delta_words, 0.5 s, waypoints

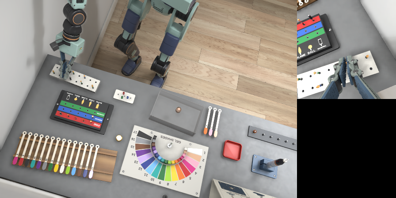R -231 1114 542, -21 87 -45, -91 -1 41, 5. Base. Camera 1161, 11 92 37, 99 -11 0

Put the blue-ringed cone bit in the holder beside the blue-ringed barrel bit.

R right 3 up 40 near 5 close 5 B500500500
